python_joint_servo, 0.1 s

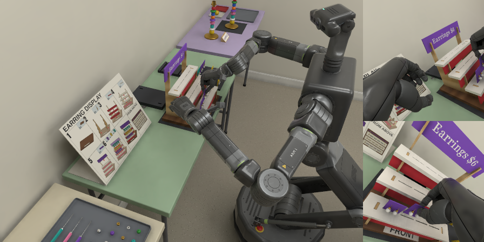R joints 95 15 -87 103 -136 92 -91, 522 30 157, 16 1 -99, 99 -4 16, 0, tips 15 42 124, 17 54 125, 7 45 62, -10 43 56, -22 42 51. L joints 39 75 -23 109 105 -39 -8, 509 292 224, 30 -48 -82, -78 37 -50, 30, tips 15 -25 125, 21 -70 126, 4 -69 125, -13 -70 121, -28 -72 109. Torso joints 242. Base. Camera 106 1131 977, 34 -68 -66, -89 -45 0
right.servo_j([1.652, 0.256, -1.517, 1.799, -2.371, 1.602, -1.589])
right.gripper.move(0.000)
right.move_thumb(0.015, 0.042, 0.124)
right.move_index(0.017, 0.054, 0.125)
right.move_middle(0.007, 0.045, 0.062)
right.move_ring(-0.010, 0.043, 0.056)
right.move_little(-0.022, 0.042, 0.051)
left.servo_j([0.682, 1.313, -0.398, 1.898, 1.839, -0.685, -0.135])
left.gripper.move(0.030)
left.move_thumb(0.015, -0.025, 0.125)
left.move_index(0.021, -0.070, 0.126)
left.move_middle(0.004, -0.069, 0.125)
left.move_ring(-0.013, -0.070, 0.121)
left.move_little(-0.028, -0.072, 0.109)
torso.move(0.242)
base.move(0.000, 0.000, 0.000)

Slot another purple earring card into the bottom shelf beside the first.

right.servo_j([1.644, 0.258, -1.520, 1.797, -2.376, 1.593, -1.585])
right.move_thumb(0.016, 0.053, 0.121)
right.move_index(0.018, 0.044, 0.122)
right.move_middle(0.006, 0.045, 0.062)
right.move_ring(-0.010, 0.043, 0.055)
right.move_little(-0.021, 0.041, 0.051)
left.servo_j([0.681, 1.313, -0.398, 1.898, 1.840, -0.684, -0.136])
left.gripper.move(0.031)
left.move_thumb(0.015, -0.024, 0.125)
left.move_index(0.021, -0.070, 0.125)
left.move_middle(0.004, -0.070, 0.125)
left.move_little(-0.027, -0.072, 0.109)
